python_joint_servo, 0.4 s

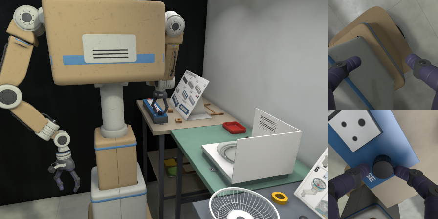R joints 14 0 -7 77 69 -92 64, 351 -315 932, 0 0 -100, -59 -81 -1, 31, tips 0 -26 146, 0 22 146. L joints -16 27 -67 73 -7 -44 -48, -55 225 755, -18 -2 -98, 53 84 -11, 58, tips 0 38 146, 0 -37 147. Torso joints 753. Base. Camera -1019 50 1454, 91 -26 -34, -27 -96 1
right.servo_j([0.245, -0.006, -0.116, 1.342, 1.206, -1.599, 1.111])
right.gripper.move(0.031)
right.move_thumb(0.000, -0.026, 0.146)
right.move_index(0.000, 0.022, 0.146)
left.servo_j([-0.281, 0.470, -1.173, 1.273, -0.120, -0.774, -0.840])
left.gripper.move(0.058)
left.move_thumb(0.000, 0.038, 0.146)
left.move_index(0.000, -0.037, 0.147)
torso.move(0.753)
base.move(0.000, 0.000, 0.000)

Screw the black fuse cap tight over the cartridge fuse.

right.servo_j([0.255, -0.010, -0.112, 1.327, 1.199, -1.587, 1.112])
right.gripper.move(0.033)
right.move_thumb(0.000, -0.025, 0.146)
right.move_index(0.000, 0.025, 0.146)
left.servo_j([-0.281, 0.470, -1.173, 1.273, -0.119, -0.774, -0.840])
left.gripper.move(0.059)
left.move_index(0.000, -0.038, 0.147)
